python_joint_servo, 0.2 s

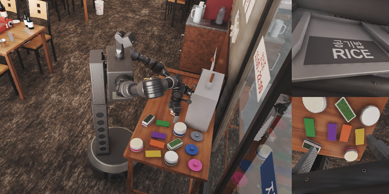R joints -22 131 28 130 -63 28 154, 384 -396 300, 0 0 -100, 0 -100 0, 110. L joints 61 6 -95 49 16 2 -106, 763 -61 91, 70 -70 -15, -71 -71 0, 40. Torso joints 698. Base. Camera -28 -1447 1411, 15 74 -66, 99 -14 7
right.servo_j([-0.383, 2.291, 0.485, 2.264, -1.107, 0.486, 2.696])
right.gripper.move(0.110)
left.servo_j([1.069, 0.113, -1.663, 0.862, 0.282, 0.032, -1.856])
left.gripper.move(0.040)
torso.move(0.698)
base.move(0.000, 0.000, 0.000)

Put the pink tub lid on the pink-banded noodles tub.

right.servo_j([-0.382, 2.292, 0.486, 2.265, -1.107, 0.487, 2.698])
left.servo_j([1.070, 0.160, -1.669, 0.947, 0.287, -0.002, -1.865])
